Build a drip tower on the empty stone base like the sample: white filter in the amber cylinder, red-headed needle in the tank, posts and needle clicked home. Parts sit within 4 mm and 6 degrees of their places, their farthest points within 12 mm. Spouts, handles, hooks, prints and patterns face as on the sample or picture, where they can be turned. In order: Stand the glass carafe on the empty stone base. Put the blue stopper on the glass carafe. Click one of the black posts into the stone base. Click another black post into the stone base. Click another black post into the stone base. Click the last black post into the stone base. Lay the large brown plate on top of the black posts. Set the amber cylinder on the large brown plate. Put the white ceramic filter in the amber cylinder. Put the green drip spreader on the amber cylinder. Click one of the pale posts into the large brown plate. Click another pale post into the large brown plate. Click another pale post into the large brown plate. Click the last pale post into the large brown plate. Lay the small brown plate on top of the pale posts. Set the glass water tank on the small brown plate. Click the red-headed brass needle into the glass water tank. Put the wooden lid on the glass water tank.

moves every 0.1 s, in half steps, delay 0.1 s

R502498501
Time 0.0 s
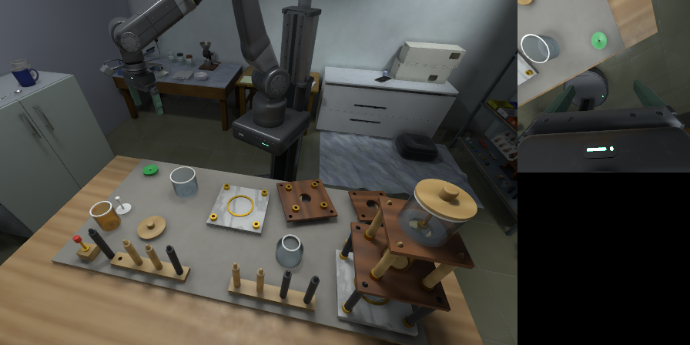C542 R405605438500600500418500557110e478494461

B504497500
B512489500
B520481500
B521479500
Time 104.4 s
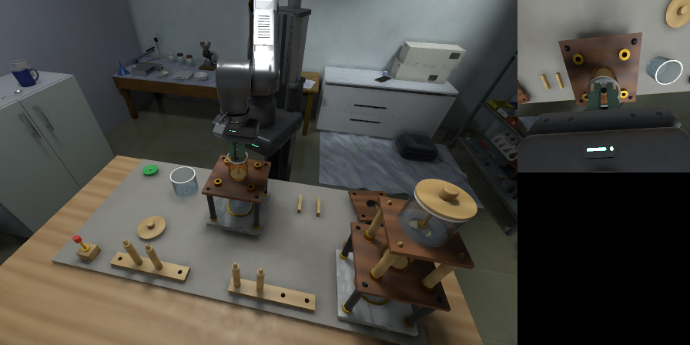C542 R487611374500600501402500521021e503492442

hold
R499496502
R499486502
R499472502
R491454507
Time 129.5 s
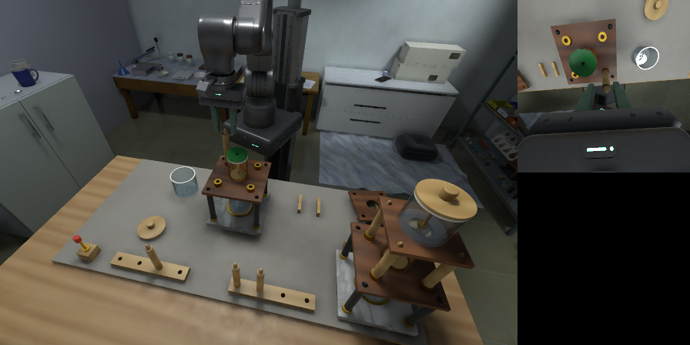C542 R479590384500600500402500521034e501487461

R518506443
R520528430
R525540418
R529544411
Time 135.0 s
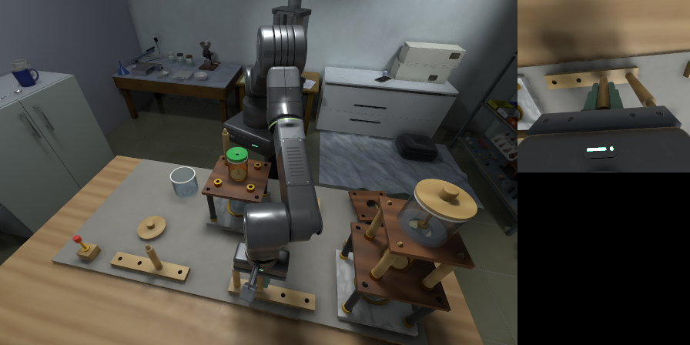C542 R503647307500600500402500521016e512539387

R499410534
R497408549
R497414565
R498422577
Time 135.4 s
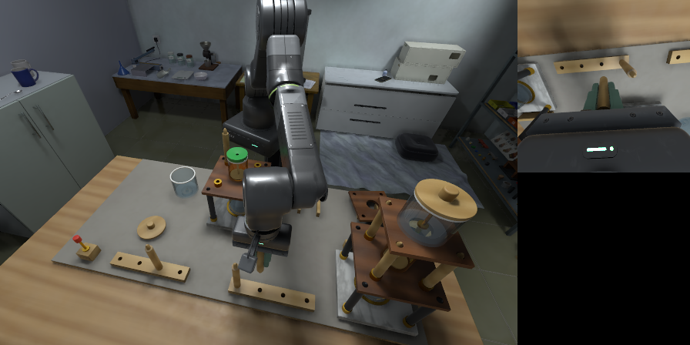C542 R503628314500600499402500521016e511523398

R499430585
R498440590
R497446594
R497450596
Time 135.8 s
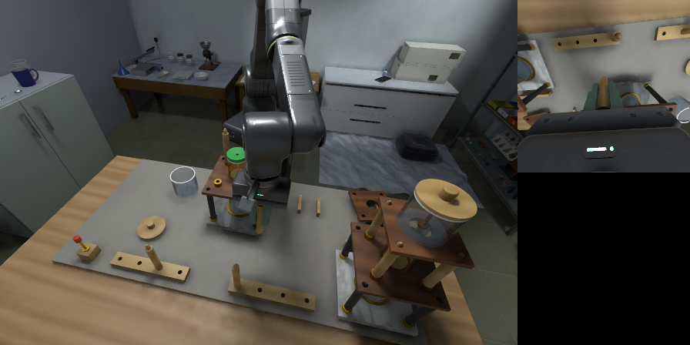C542 R502614332500600499402500521016e510507415

R498450598
R498452598
R496454599
R497458601
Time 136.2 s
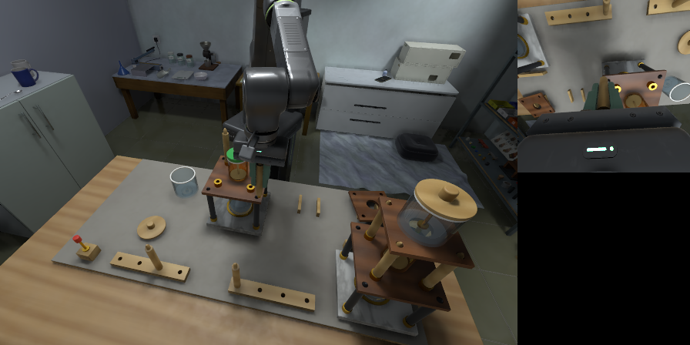C542 R502604353500600499402500521016e508496435

R497462602
R498474598
R497492588
R496514569
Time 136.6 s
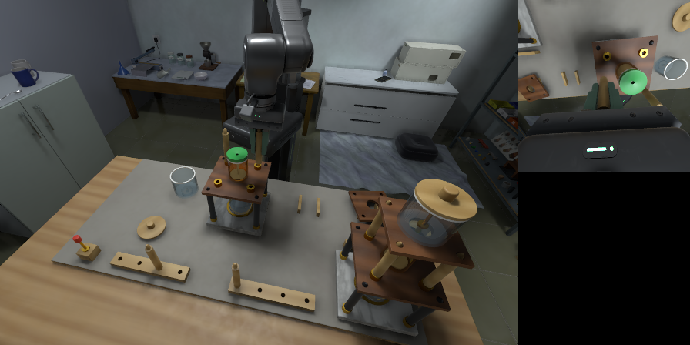C542 R501598374500600499402500521016e507489454

R497532549
R498538530
R500534515
R499524504
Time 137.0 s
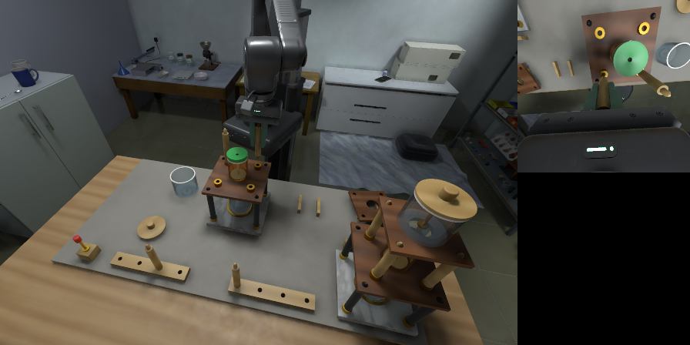C542 R501603383500600500402500521016e506488456

hold
hold
hold
R501500502
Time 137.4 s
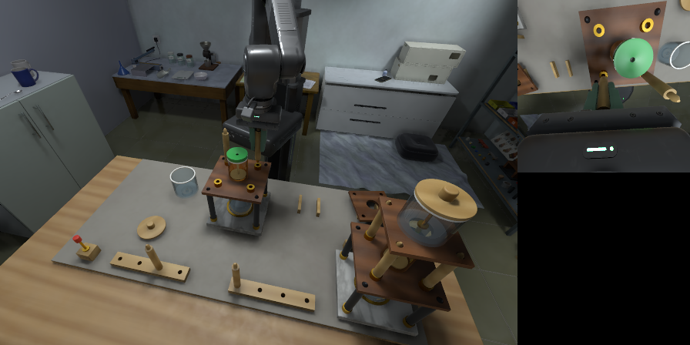C542 R501607383500600500402500521016e507489454

R501506502
R500510500
R500512500
R500512500
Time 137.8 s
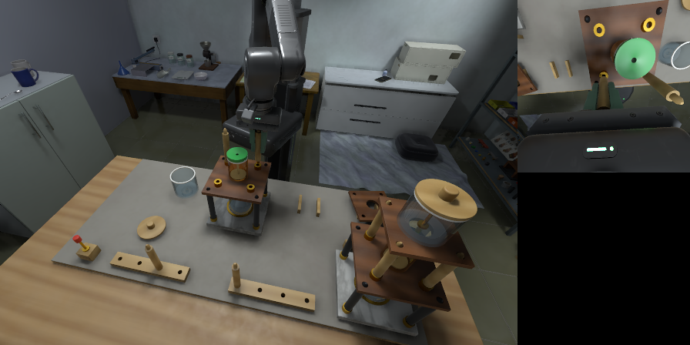C542 R501608383500600500402500521016e507489453

R498510501
R499510502
R499510502
R500510500
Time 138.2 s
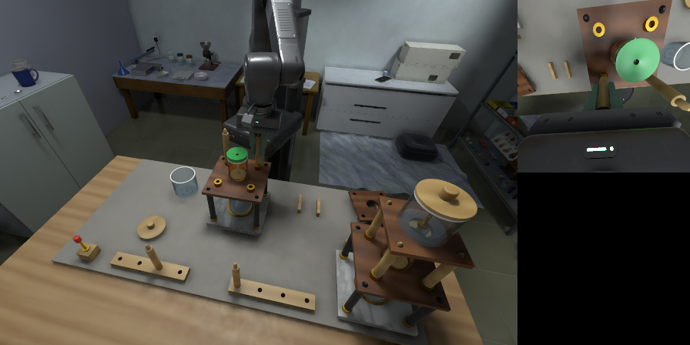C542 R501611383500600500402500521016e507490451

R500510500
R499510502
R499510502
R499514502
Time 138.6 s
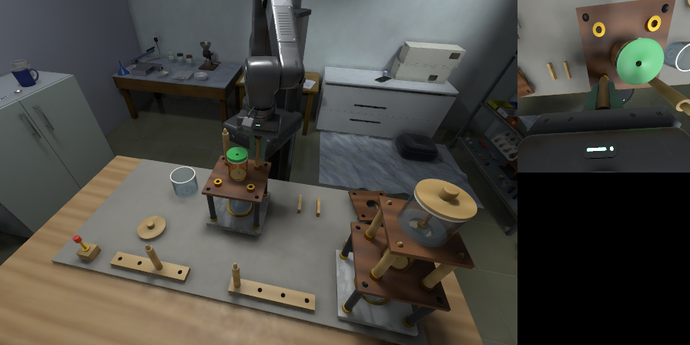C542 R501612383500600500402500521016e507490450

R499518502
R498522501
R500526500
R500532500
